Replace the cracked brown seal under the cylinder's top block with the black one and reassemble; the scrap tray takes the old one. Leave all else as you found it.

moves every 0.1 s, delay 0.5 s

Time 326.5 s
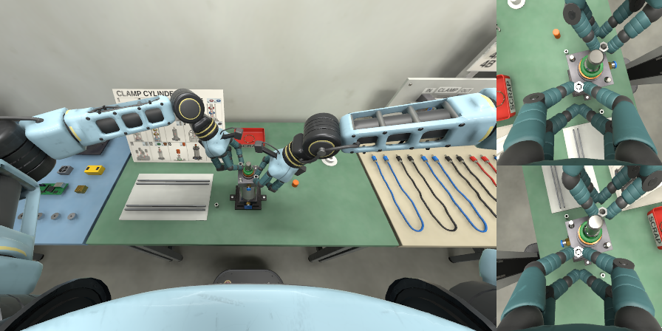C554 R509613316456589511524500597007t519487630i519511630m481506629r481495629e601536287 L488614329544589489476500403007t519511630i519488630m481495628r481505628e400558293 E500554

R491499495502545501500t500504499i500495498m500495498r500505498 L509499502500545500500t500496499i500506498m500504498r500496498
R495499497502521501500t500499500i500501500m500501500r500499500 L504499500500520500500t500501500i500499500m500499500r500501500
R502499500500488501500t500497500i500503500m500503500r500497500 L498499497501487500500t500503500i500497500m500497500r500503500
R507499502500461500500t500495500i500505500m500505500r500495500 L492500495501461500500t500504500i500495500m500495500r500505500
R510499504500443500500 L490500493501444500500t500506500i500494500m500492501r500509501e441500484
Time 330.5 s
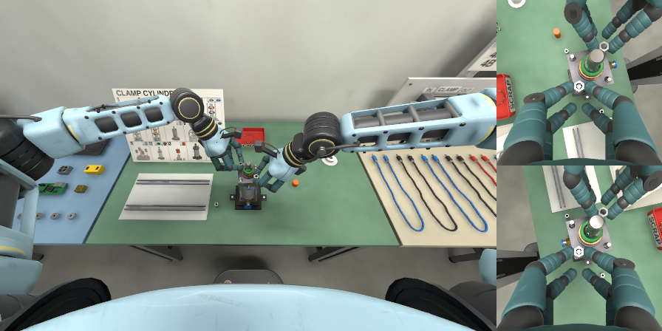C554 R509613316456589510521500598010t518487631i519513631m481512631r481489631e602537287 L488613330544589490478500402011t518513631i519486631m481488631r481512631e400557292 E500554

R494499489500557500500 L506499509500557500500t500487494
R492499489501564500500 L509499509499564500500
R490499491501567501500 L511499507500566500500
R489499493502564501500t500512495i500483492m500486493r500514493 L512499505500563499500t500490496i500518491m500513493r500487493
R491499495502546501500t500504499i500494498m500495498r500505498e454500522 L509499502500545499500t500497499i500506498m500505498r500495498
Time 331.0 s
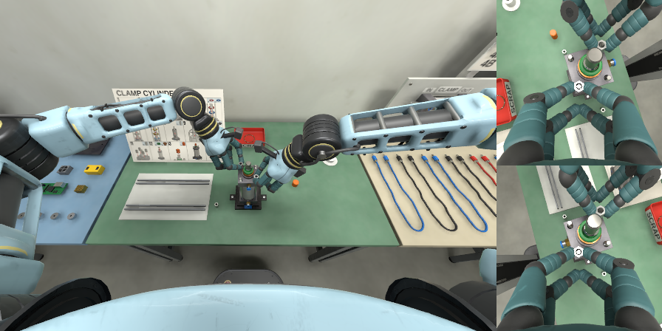C554 R509613316458589515533500594007t518488630i519511630m481506628r481495629e601536288 L488614330542589485467500406007t519511629i519488630m481495628r481506628e401558293 E500554

Rt500499500i500501500m500501500r500499500e474498511 Lt500501500i500499500m500499500r500501500
Rt500497500i500503500m500503500r500497500 Lt500503500i500497500m500497500r500503500
Rt500495500i500505500m500505500r500495500 Lt500504500i500495500m500495500r500505500
Rt500494500i500507500m500508501r500490501
Rt500496500i500505500m500509501r500490501 Lm500494501r500505501
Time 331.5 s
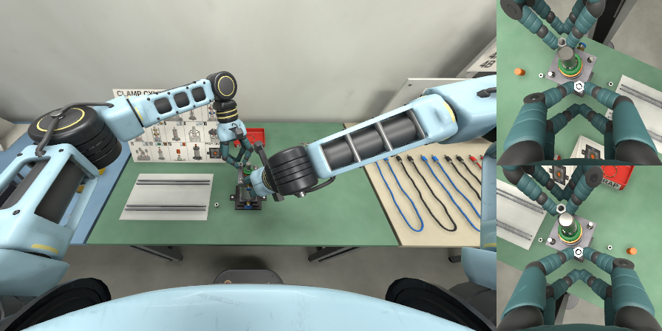C554 R507614313485590542594500534007t518487630i519511630m481506628r481495629e587535296 L491614333515589457406500466007t519511630i519488630m481495628r481506628e425560304 E500554

Rm500507501r500492501 L499499499t500502500i500498500m500493501r500506501
Rm500505501r500495501 Lt500502501m500493502r500506502
R502499500500488500500m500503501 L497499498500489500500t500502501m500494502r500505502e490498499
R506500501500468500500i500500501 L494500496500469500500i500499500r500504501
R510500503500450500500 L491500494500451500500t500501500
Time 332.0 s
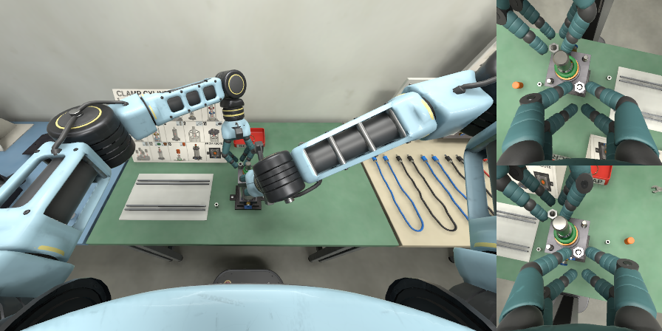C554 R506613313490589545598500521020t518481631i519518630m481513629r481487630e580534299 L492614333510589455402500479017t519516630i519483631m481490629r481511629e431560305 E500554

R511499505500439500500 L490499491500440500500e437499480
R509499507500435501500 L490498489500436500500m500499500e437497475
R507498510500434501500 L491498488500435499500e443493473
R504498510501446502500t500504500i500494499m500496500r500504500 L493499489499446499500t500496500i500504500m500505500r500496500e455494475
R502498507501466502500 L496499492499466498500e474497484
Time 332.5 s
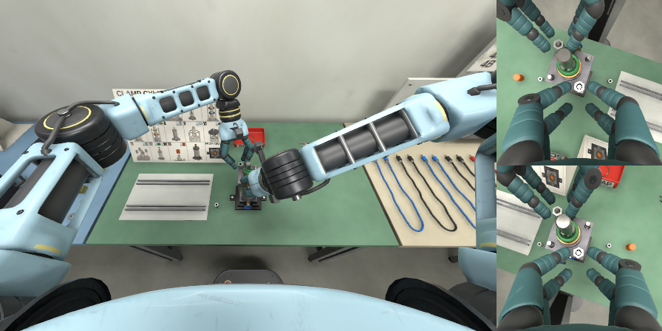C555 R507614313482589541592500540023t518480631i519519631m481519631r481481631e584534297 L491614333518589458408500461021t519519631i519481631m481482631r481518631e427560304 E500554

R501498503500484502500t500504500i500494500m500496500r500504500 L499499496499484498500t500496500i500504500m500505500e489497493
R500499501t501504500i500496500m500496500r500504500 Lt500496500i500504500m500505500r500496500e497499498
Rt501504500m500496500r500504500 Lt500496500i500504500
Rt501500500i500499500m500500501r500501500 L500499498i500504500r500496500
Rt500505498i500490496m500492497r500508497 Lt500497498i500506498m500506497r500495498
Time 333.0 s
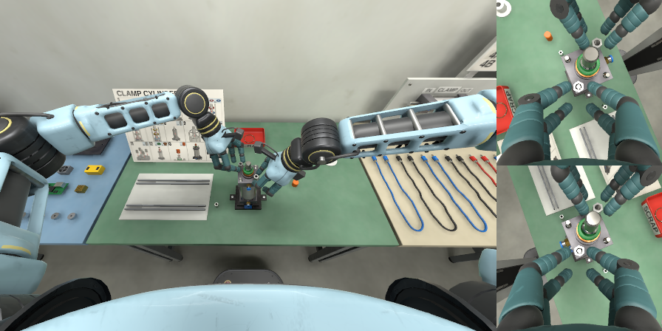C554 R509613316457589513530500595018t518482631i519517631m481518631r481482631e601536288 L488614330542590486468500405019t519517631i519482631m481483631r481517631e403558295 E500554

Rt500511495i500481491m500483492r500517492 Lt500491496i500515493m500515493r500486494
Rt500516493i500475487m500478488r500522488 Lt500486493i500524487m500522488r500479489
Rr500516491 Li500524487
R499499496501511499500t500516493i500476487m500484491r500516491 L500499501500511501500t500485493i500524487m500518490r500483490
R498500492500532499500 L502499505500531501500t500486494
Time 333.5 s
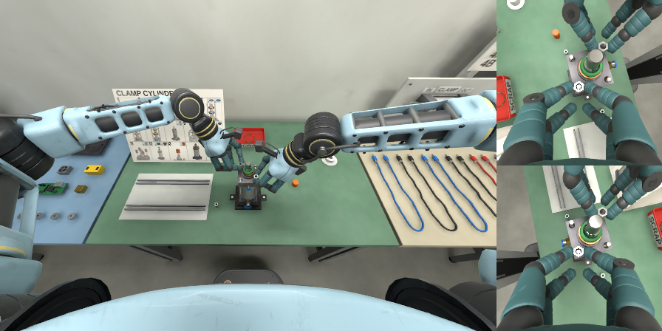C554 R509613316455589509521500598011t519486631i519513631m481513631r481487631e602538287 L488613329544589489477500403010t519513631i519486631m481489631r481512631e400557293 E500554

R495500489500550499500 L505499508500550500500m500517490
R493500488500561500500 L507499509500560499500
R490500489501566501500 L510499508500564499500
R488500491501567501500 L511499506500565500500e569499521
R489499494502556501500t500508497i500487495m500492496r500508496 L510499503500554500500t500493497i500513495m500509496r500491496e559496514
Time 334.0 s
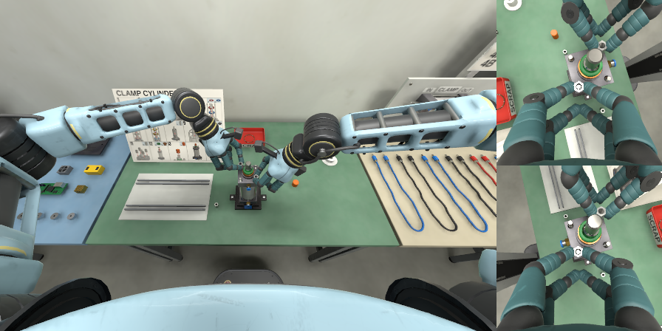C554 R509613316457589513528500596007t519487630i519510630m481506628r481495627e602537287 L488613330543589486471500404007t519511630i519488630m481496628r481506628e401557293 E500554

Rt500501500i500501500m500499500r500499500 L507499501500533500500t500501500i500501500m500501500r500500501
R499499499501504501500t500498500i500502500m500502500r500498500 L501499498501503500500t500502500i500498500m500498500r500502500
R505500501500473500500t500496500i500504500m500504500r500496500 L495499496501473500500t500504500i500496500m500496500r500504500
R509500503500451500500t500495500i500503500m500504500r500496500e549501476 L491499494501451500500t500505500i500494500m500491500r500507500
R511500505500440500500t500497500r500497500 L489499492500439500500t500506500i500494500m500490501r500508501
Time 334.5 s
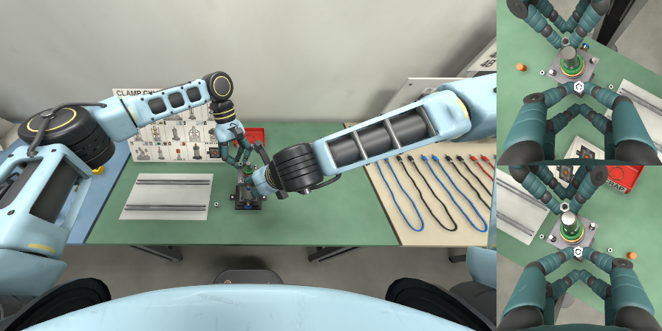C554 R507613313482590540591500541007t519487630i519510630m481506628r481495627e589533295 L491614333518589458409500459007t519511630i519488630m481496628r481506628e422560303 E500554

R509499507500436501500i500504500m500506502r500494502 L490499490500435500500t500503501i500497501m500491502r500507502e437495475
R507498510500434501500t500499500i500504500m500507502r500493502 L491499488500433499500m500494502r500505502
R504498510501445502500t500503501i500495500m500501503r500499503 L494499488499445499500t500496500i500504500m500502501r500498501
R502498507501465502500i500495500r500501502 L496498491499465498500t500495500i500505500m500503501
Rt500504500i500495500m500497501 Lt500495500i500505500m500504500r500496500
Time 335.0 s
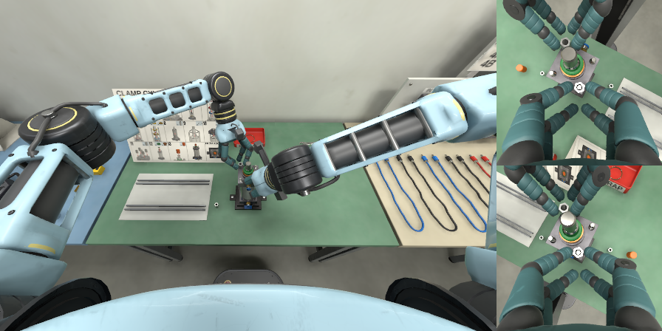C555 R507614313476590537583500555016t519482630i519515631m481510628r481490628e588533295 L490614332524589462416500446018t519517630i519483631m481489629r481512629e422560303 E500554

R501499501t500505500i500497500m500497500r500503500 L500499498t500496500i500505500m500504500r500496500
Rt500505498i500493497m500493497r500506497 Lt500499499i500504499m500503499r500497499
Rt500510496i500484493m500485493r500515493 Lt500495497i500511495m500510496r500490496
Rt500515492i500476487m500478488r500522488 Lt500489495i500520490m500518491r500482491
Rt500516492i500476487 Lt500486494i500524487m500521489r500479489
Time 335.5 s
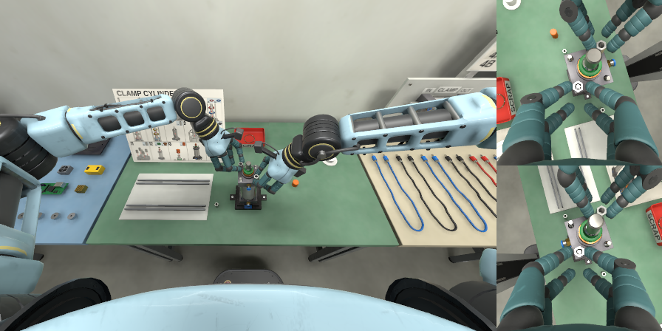C554 R509613316456589511524500597013t519484631i519514631m481513631r481486631e601536288 L488614330544589489476500403015t519515631i519484631m481486631r481515631e401557293 E500554

R499499496500511500500m500482490r500518491 L500499501500511500500r500484491
R498499492500532500500e496497503 L502499505500531500500t500487494i500524488r500483491
R496499489500551500500r500518490e488496509 L505499508500550500500
R493499488500562500500i500476487 L507499509500562500500
R490499490501566501500 L510499508500566500500
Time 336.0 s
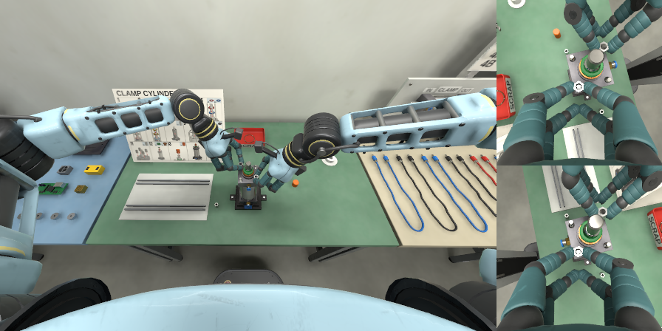C554 R509613316456589510521500598007t519487630i519511630m481505628r481494628e601536287 L488614329544589490478500402008t519511629i519487630m481494628r481506628e400557292 E500554

R488499492501567501500 L512499506500567500500
R489499494502555501500t500508497i500488495m500491496r500509496 L510499503500555499500t500493498i500513495m500509496r500492496
R493499496502534501500t500501500i500501500m500500499r500500501 Lt501500500i500500499m500501500r500501500e538497508
R499499499501504501500t500498500i500503500m500502500r500498500e496498501 L501499498500503500500t500502500i500498500m500498500r500502500
R505499501500473501500t500496500i500504500m500504500r500496500 L495499496501473501500t500504500i500496500m500496500r500504500
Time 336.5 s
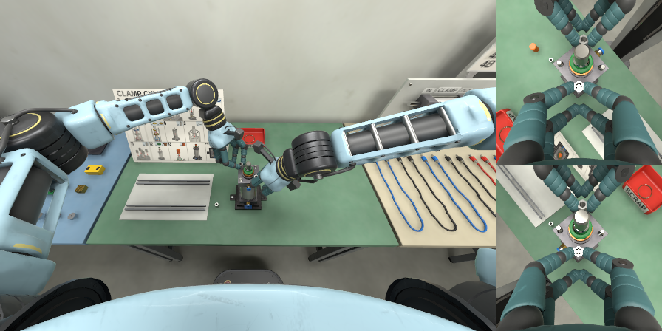C554 R508614314469590531570500572007t519487630i519511630m481505628r481495628e598535290 L489614332532589468430499429007t519511629i519488630m481495628r481505628e411559299 E500554

R509500503500451500500t500494500i500506500m500508501r500492500 L491500494501451501500t500504500i500496500m500496500r500503500e448500487
R510500505500439500500t500494500i500506500m500509501r500491501 L490500492501439500500r500503500e435498479
R509499507500435501500t500498501m500508502r500492502 L490499490500434499500t500502500i500498500m500493501r500506501e436495475
R507498510500434501500m500506501r500494501 L491498488500433499500t500502501i500498500m500492502r500507502
R504497510501445502500t500509500i500496500m500498501r500502501 L493498488499445498500t499498501i500504500m500500502r500500502
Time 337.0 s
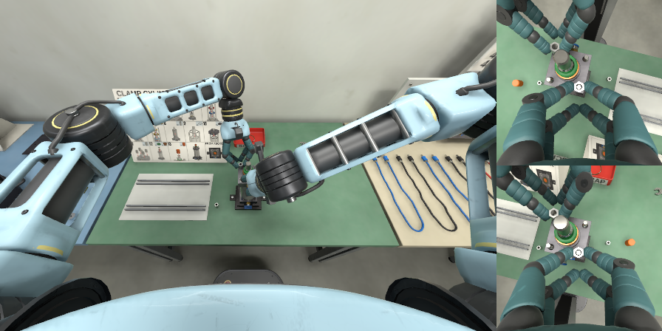C555 R506613313489589544597500525010t519486630i519513631m481507629r481493629e582535299 L492614333511589455403500475011t519513630i519486631m481493629r481508629e430560304 E500554

R502497507501465503500t500505500 L497498491499465498500m500501502r500499502
Rt500505500 L499499495t500496500m500503501
Rt500503500i500496500m500496500r500504500 Lt500495500i500504500m500502500r500498500
Rt500501500i500496500 Lt500497499i500505498m500505498r500495498
Rt500504498i500495498m500495498r500505498 Lt500493496i500513494m500513494r500487494
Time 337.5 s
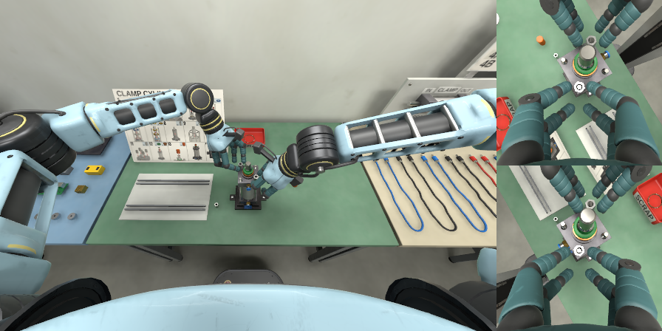C554 R509614315461590518542500591022t519481631i519519631m481517631r481483631e599535289 L488614331540590482458500409020t519518631i519482631m481485630r481515630e407558297 E500554

Rt500510495i500488494m500487494r500513494 Lt500488493i500522489m500521489r500479489
Rt500516492i500480489m500480489r500520489 Lt500487493i500523488m500519489r500481489
R499500497500512499500t500516493i500479489m500481490r500519490 L500499501500511500500t500487494i500523488m500518490r500483490
R498500493500532499500t500516493i500479489 L502499505500532500500
R496500490500550499500 L504499508500551500500r500483491
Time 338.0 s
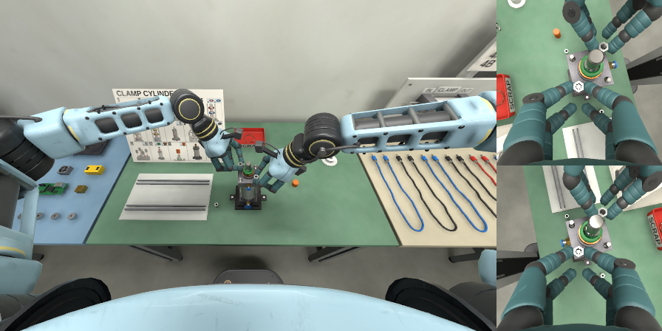C554 R509613316455589510521500598011t519486631i519513631m481512631r481488631e602538287 L488614329544589490478500402010t518512631i519486631m481490630r481510630e400557293 E500554

R493500489500561500500 L507499509500562500500
R491499490501566501500 L510499508500565500500e565501526
R489499492501568501500 L511499506500566499500e571498523
R490499494502556501500t500508497i500489496m500491496r500509496 L510499504500555499500t500494498i500512495m500509496r500491496
R493499496501535501500t500501500i500501500m500500499r500500499 Lt500499500i500499500m500501500r500500499
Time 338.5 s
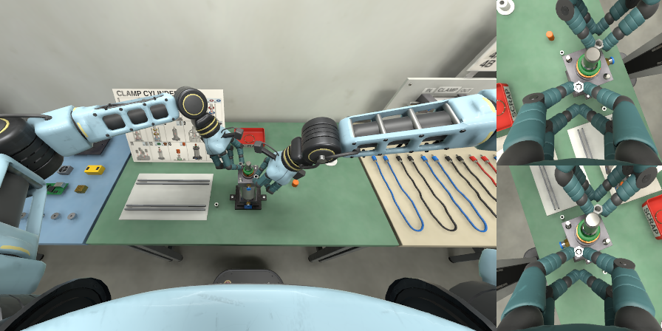C554 R509613316459590518540500592007t519488630i519511629m481505628r481495628e601536288 L488614331541589482460500408007t519511629i519487630m481495628r481505628e403558294 E500554

R499499499501504501500t500498500i500502500m500502500r500498500 L501499499501504500500t500502500i500498500m500498500r500502500
R505500501500473500500t500496500i500504500m500504500r500496500 L495499496501473501500t500504500i500496500m500496500r500504500
R510500503500451500500t500496500i500504500m500504500r500496500e549501476 L491499494501451501500r500503500e447500487
R511500505500439500500t500497500 L490499492501439500500e438498481
R509499507500435501500m500506501r500494501 L490499489500435499500t500502500i500498500m500493501r500506501e435496474
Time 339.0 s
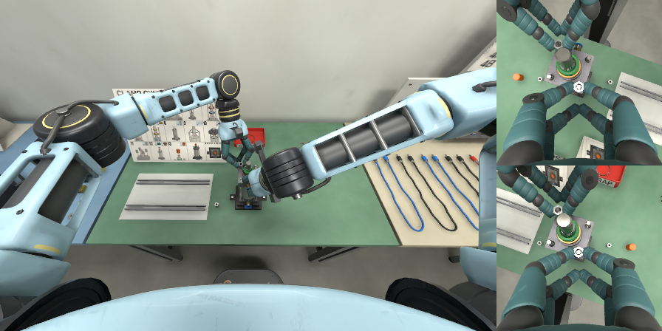C554 R506613313487589543596500529008t519487630i519511630m481506628r481494628e584533297 L491614333513589456404500472008t519511629i519487630m481494628r481506628e427559304 E500554

R507499509500434501500 L491499487500433499500t500502501m500493502r500507502
R504497510501445502500t500504501i500497501m500501503r500499503 L493499488499444498500t500498501i500503501m500500502r500500502
R502497508501465503500i500497501m500500502r500500502 L497498492499465498500t500498501i500503501m500501502r500499502
Rt500504500i500497501m500498501r500502501 L499499495499484498500t500496501i500503501m500503501r500497501
Rt500504499i500496500m500497500r500502500 Lt500496500i500505500
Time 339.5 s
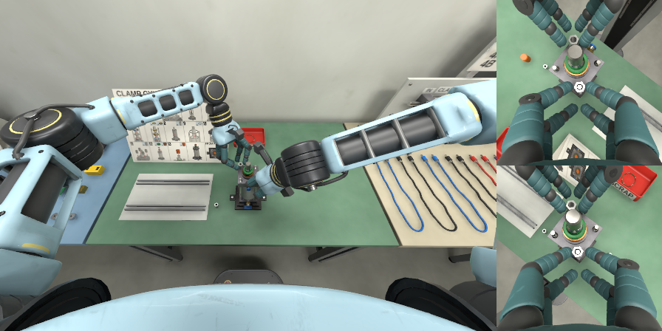C554 R508614314470590532572499569018t519482631i519516630m481511628r481489628e592533293 L489614332530590468427500431016t519516630i519483630m481490629r481510629e417560301 E500554

Rt500505498i500494498m500494498r500506498 Lt500498499i500505498m500505498r500496498
Rt500511496i500486494m500486494r500514494 Lt500493497i500513495m500512495r500488495
Rt500516492i500479489m500479489r500521489 Lt500489495i500520491m500519491r500481491
Rt500517492i500478488m500482490r500519490 Lt500486493i500524488m500520489r500480489
R499499496500512499500t500517492i500478488m500483490 L501499501500511500500
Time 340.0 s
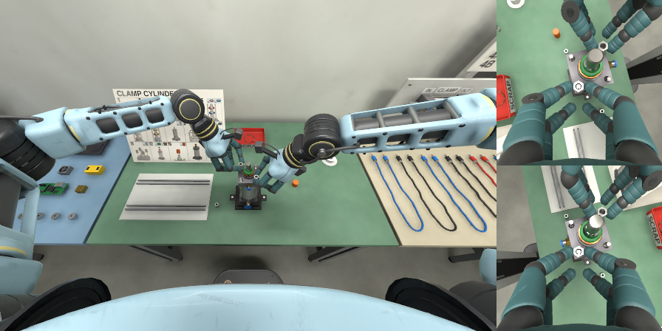C554 R510613316455589510522500598012t519486631i519514631m481513631r481487631e601536288 L488614329544589490478500402013t519514631i519485631m481488631r481512631e400558293 E500554

R498499492500532499500e496498503 L502499505500532501500t500487494i500524488m500518490r500482490
R496499489500551499500e487498510 L505499508500551501500i500525487
R493500489500562501500r500517490e474499519 L508499509500562500500t500487494m500519489r500481490
R491499490501566501500 L510499508500565499500
R489499492501567501500 L511499506500566499500
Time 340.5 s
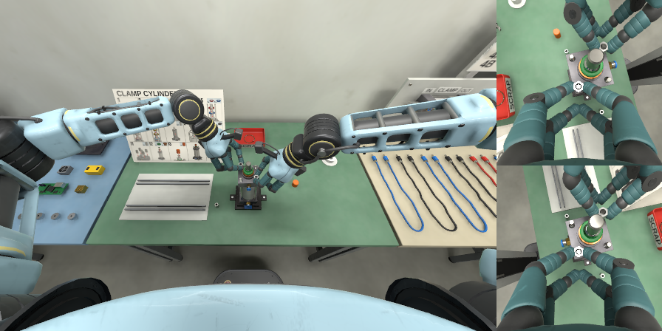C554 R509614316455589510522500598007t519488630i519511630m481505628r481495628e601536287 L488614329544589490478500402007t519510630i519487631m481495629r481506629e400558292 E500554

R490499494502555501500t500509497i500488495m500491496r500509496 L510499504500555500500t500493497i500513494m500510495r500491495
R493499496502534501500t500501500i500501500m500499500r500500501 L507499501500534500500t500501500i500501500m500501500r500500499
R497499498t500498500i500502500m500502500r500498500 Lt500502500i500498500m500498500r500502500
Rt500496500i500504500m500504500r500496500 Lt500504500i500496500m500496500r500504500
Rt500494499i500506500m500508500r500492500 Lt500506500i500494499m500491500r500508500
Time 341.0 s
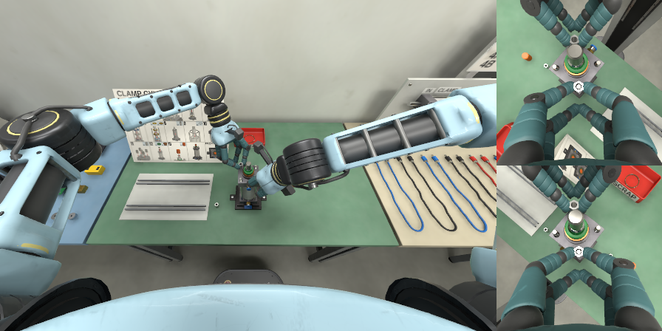C554 R508614313475590536582500557007t519488630i519511630m481505628r481495628e594535293 L490614333526589463418500443007t519511630i519487631m481495629r481505629e416560301 E500554

Rt500494500m500509502r500491502 Lt500507501i500495500m500490501r500509501
Rt500497500m500508502r500492502 Lt500503501i500497500m500491502r500508502
Ri500502501m500506502r500494502 Lt500501501r500506502
R500499499500497500500r500496501 L499499498500496500500m500497501e499496501
R504500500500480500500 L496499497501480500500
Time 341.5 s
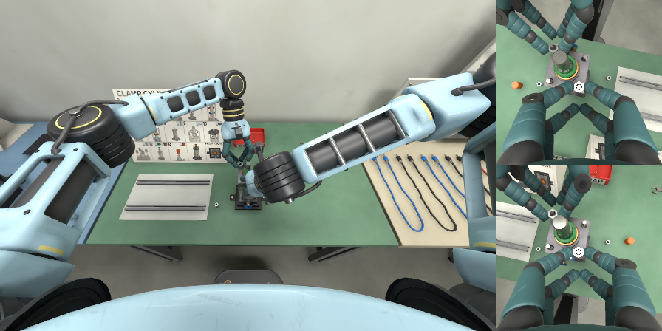C554 R506613313490589545598500522014t519484631i519514630m481509629r481491629e580535299 L492614333510589455402500479014t519515630i519484631m481492629r481509629e431560305 E500554

R507500502499461500500e541500481 L492500495501460500500m500499500r500501500
R510500504499446500500m500501500e552500472 L490499493500446500500m500499500
R510499506500440500500e549501470 L489499491500439500500
R508499508500438501500e539506475 L490499489499437499500
R506498509501440502500t500504501i500494500m500495500r500505500e526510483 L492499488499440499500t500495500i500504500m500505500r500495500
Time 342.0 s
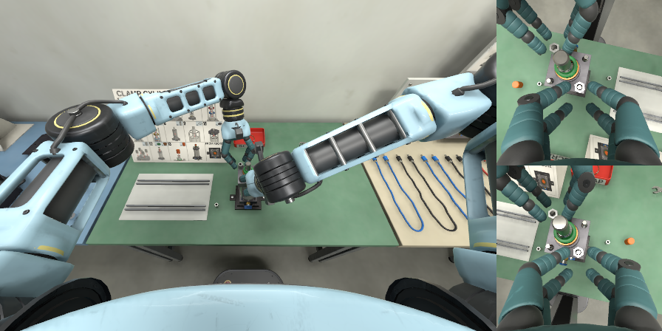C554 R506613313489589544597500524023t519480631i519519631m481518631r481482631e581535299 L492614333511589456403500476022t519519631i519481631m481482631r481519631e431560305 E500554

R503498508501457502500e515508491 L495498491499457498500
R502498505501476502500t500505500i500494500m500495500r500505500 L498498494499476498500t500494500i500504500m500505500r500495500
R501499502t500506500i500495500m500495500r500505500 Lt500495500i500504500m500505500r500495500
Rt500504498i500494498m500495498r500505498 Lt500497500i500504500
Rt500507497i500490496m500491496r500510496 Lt500499499i500501499m500501499r500498499
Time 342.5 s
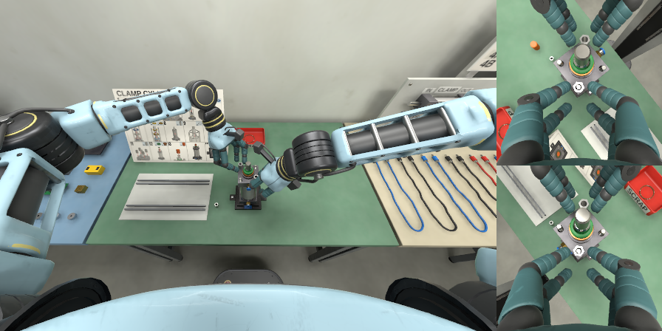C554 R509614314465590527561500579023t519480631i519519631m481519631r481481631e598535290 L489614331535590473440500420022t519519631i519481631m481481631r481519631e410559298 E500554

Rm500492496 Lt500496498i500506498m500505498r500495498
Rt500507498i500491496m500494498 L500500499t500494497i500509496m500508496r500492496
R500499498500503500500 L500500500500503500500
R499499495500518500500 L501500503500518501500t500494498i500509497m500505498r500495498
R497499493500533500500 L503499505500533501500
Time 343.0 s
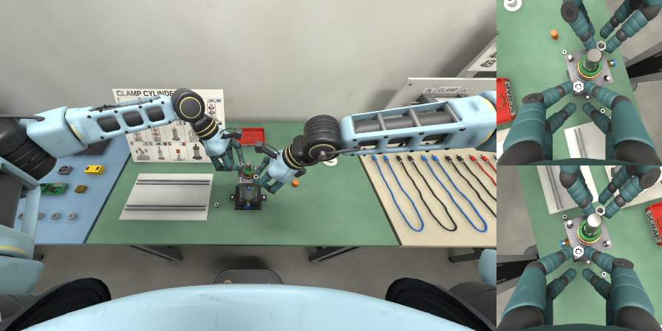C554 R509613316456589512527500596010t519486631i519512631m481511630r481489630e602537287 L488614330544589488474500403011t519512632i519485631m481488631r481512631e401558293 E500554

R497499493500531500500 L503499505500531500500
hold
R499499498500508501500 L501499500501508499500
L500499499501502500500
hold
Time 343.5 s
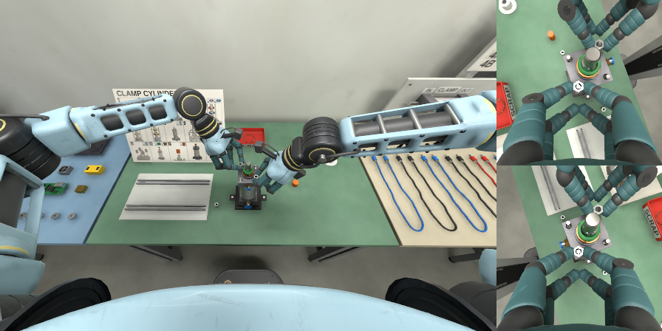C554 R509613316458589516536500593008t519487631i519512631m481507629r481494628e602537288 L488614330542589483464500407008t519511630i519486630m481493628r481507628e402558294 E500554

hold
hold
R498500496500519499500 L503500502500519500500
R495500493500538499500 L506500504500538500500e540501517
R492500492500552500500 L509500506500553500500e555499520
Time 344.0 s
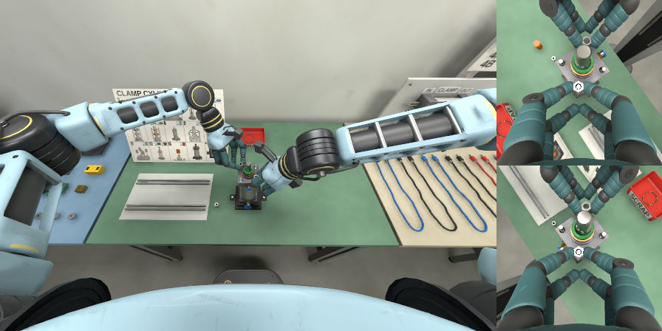C554 R509613315462589525556501583008t518487631i519512631m481507629r481494628e599535289 L489614331538589474444500417008t519511631i519486631m481493628r481507629e408559297 E500554

R491499494501554501500 L510500505500554500500e561498519
R493499495501540501500 L508499502500540500500
L505499500500522500500
hold
hold
hold
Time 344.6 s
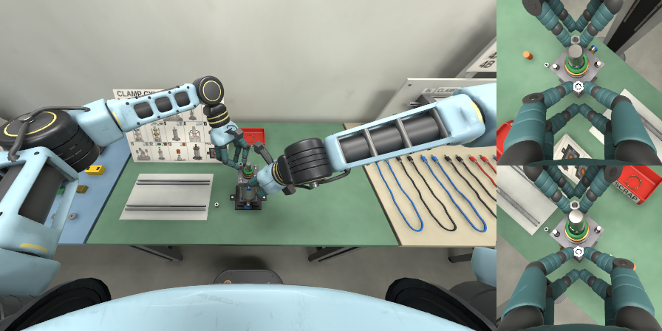C554 R508614314473590535580500560008t519487631i519512631m481507629r481494628e592534293 L490614332527589464420500439008t519511631i519486631m481493628r481507629e417560302 E500554

hold
hold
R501499499500496500500t500510496i500485493m500491496r500509496 L500499498500495500500t500491496i500514494m500508496r500492496
R502499500500492500500t500516493i500476488m500483491r500517491 L499499498500491500500t500486493i500521490m500515492r500485492
R502499500501492500500t500522488i500467479m500474483r500526483 L499499498500491500500t500480489i500529483m500523486r500477486
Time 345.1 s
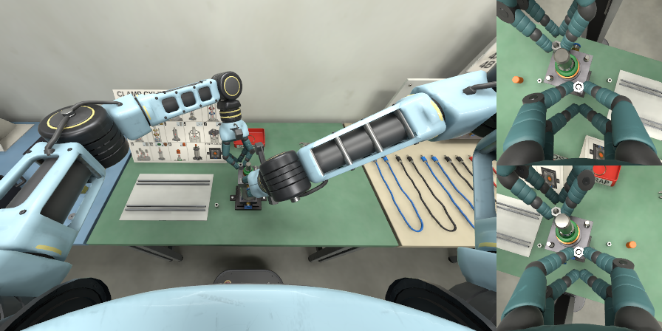C554 R506614313486589543596500529008t518487631i519512631m481507629r481494628e583534298 L491615333513589456404500471008t519511631i519486631m481493628r481507629e428560304 E500554

R501499499501497500500t501522487i500467478m500474482r500526482 L500499498500496500500t500479489i500530482m500524485r500476485
R499499498500509500500t501522488i500467479 L502499499500508500500t500479489i500531481m500524484r500476484
R497499498500519500500 L504499500500518500500m500524484r500475484
R497499498500518500500t500523487i500465476m500473481r500527481 L504499500500518500500
Lr500476484
hold
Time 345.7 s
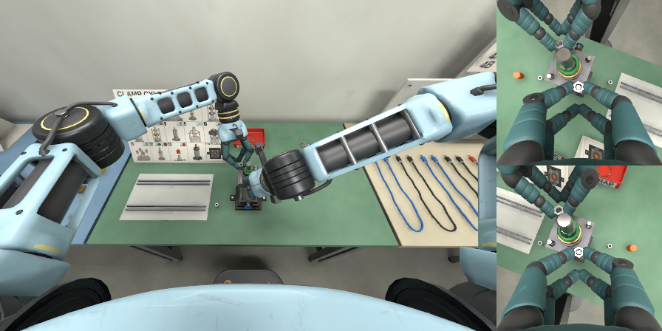C554 R507614313483589542593500536006t518488630i519511631m481505628r481495628e585534297 L491615333517589458407500463007t519510630i519487630m481495628r481505628e426560304 E500554

hold
R500499499
hold
hold
hold
